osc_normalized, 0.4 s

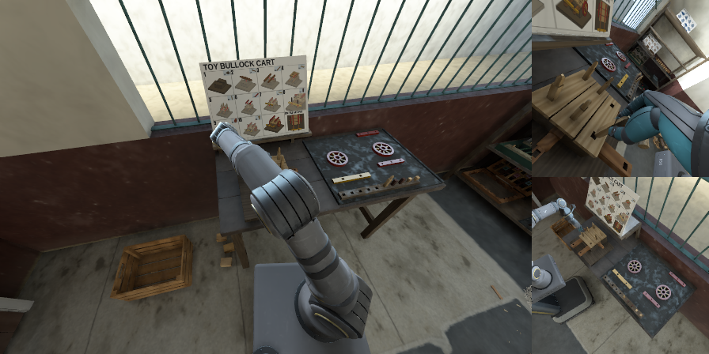R 478 156 954, 4 -3 -100, 18 -98 3, 1, tips 13 30 104, 13 49 105, 6 38 53. Base. Camera 17 157 1448, 65 -2 -76, -3 -100 0

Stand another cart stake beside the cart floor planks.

[-0.001, -0.004, -0.052, 0.003, -0.007, -0.020, 1.00, 0.000, 0.000, 0.000, 0.000, 0.000, 0.000, 0.000, 0.000, 0.000, 0.000, 0.000, 0.000]
